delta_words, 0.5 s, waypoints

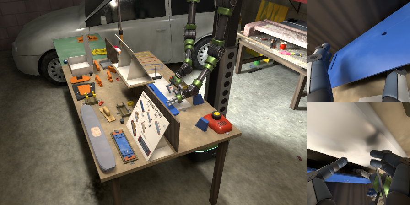R 153 1130 1870, -16 90 -41, 93 0 -36, 48, tips 0 -33 130, 12 32 131, -12 32 131. L 79 1109 1676, -85 21 -48, -25 65 72, 126, tips 0 75 146, 12 -74 146, -12 -74 147. Base. Camera 1154, -1 54 84, 100 1 0

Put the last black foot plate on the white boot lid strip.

R right 0 open 1t500500499i500500500m500500500 L right 4 down 5 near 8 tipaway 1 tipright 1 close 1t500502499i500501500m500500499
